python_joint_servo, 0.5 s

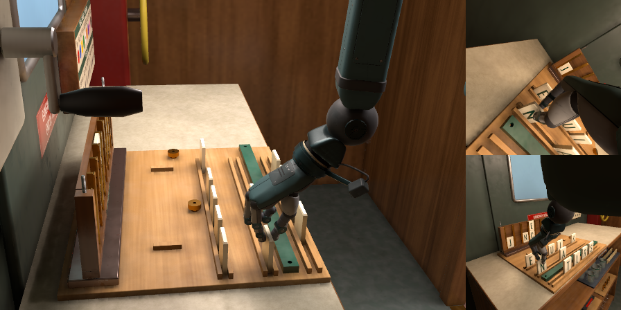R joints -79 60 116 -35 -16, 148 479 74, 17 1 -98, -4 100 0, 0, tips 15 36 124, 16 55 126, 6 44 74. Torso joints 866. Base. Camera -624 669 597, 89 -15 -43, -15 -99 3
arm.servo_j([-1.379, 1.055, 2.029, -0.608, -0.286])
arm.gripper.move(0.000)
arm.move_thumb(0.015, 0.036, 0.124)
arm.move_index(0.016, 0.055, 0.126)
arm.move_middle(0.006, 0.044, 0.074)
torso.move(0.866)
base.move(0.000, 0.000, 0.000)

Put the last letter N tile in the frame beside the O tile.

arm.servo_j([-1.379, 0.899, 2.114, -0.538, -0.286])
arm.move_thumb(0.016, 0.046, 0.121)
arm.move_index(0.018, 0.046, 0.123)
arm.move_middle(0.007, 0.044, 0.068)
